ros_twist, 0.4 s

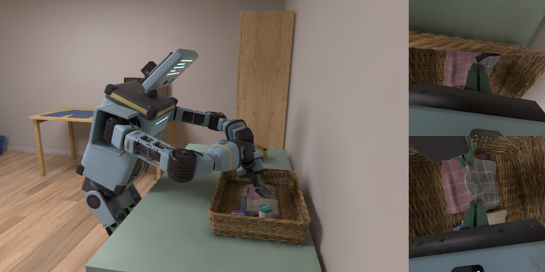R 623 -61 76, 32 37 -87, 94 -1 34, 3. L 623 33 75, 35 -7 -94, 94 -2 35, 3. Base. Camera 614 -1327 622, -18 95 -25, 98 19 1

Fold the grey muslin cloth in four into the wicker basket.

right_twist: {linear: {x: -0.020, y: -0.001, z: -0.027}, angular: {x: 0.00, y: 0.05, z: 0.00}}
right_gripper: {position: 0.001}
left_twist: {linear: {x: -0.021, y: 0.000, z: -0.026}, angular: {x: 0.01, y: 0.06, z: 0.00}}
left_gripper: {position: 0.001}
cmd_vel: {linear: {x: 0.000, y: 0.000}, angular: {z: 0.000}}
